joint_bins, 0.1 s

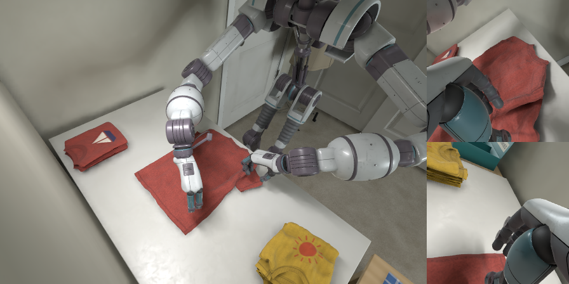R joints 73 7 -56 70 57 -58 -14, 810 193 96, 4 8 -100, 49 86 9, 38, tips 21 29 153, 30 87 154, 6 87 154. L joints 59 70 -59 112 103 -51 -56, 544 263 87, 3 -9 -100, -16 98 -9, 39, tips 21 -29 153, 30 -87 155, 6 -88 154. Torso joints 509. Base. Camera 1062 527 841, -48 -49 -73, -75 66 5

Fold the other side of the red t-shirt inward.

134 118 128 105 135 128 111 81 128 128 128 128 128 128 128 128 128 130 123 127 123 129 118 120 83 128 128 128 128 128 128 128 128 128 128 128 128 128
